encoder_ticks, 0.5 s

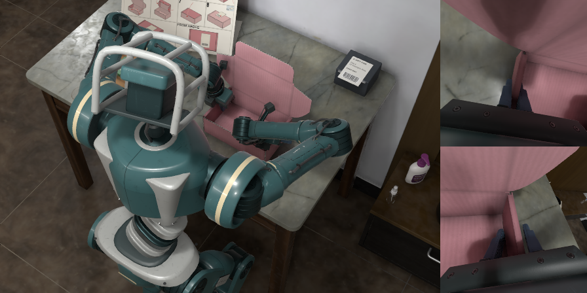R joints 83 21 -119 112 -144 93 -82, 457 -124 33, 62 -33 -71, -2 -92 40, 39. L joints 90 32 -113 107 66 -65 81, 461 114 37, 27 -1 -96, -3 -100 0, 9. Torso joints 347. Base. Camera -570 -594 1569, 48 33 -82, 55 -83 -1
2998,2284,693,3321,408,3102,1112,39,3068,2416,761,3266,2800,1312,2968,9,347,0,0,2048

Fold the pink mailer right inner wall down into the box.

3009,2348,778,3323,535,3012,1066,31,3065,2415,756,3263,2803,1311,2957,0,347,0,0,2048
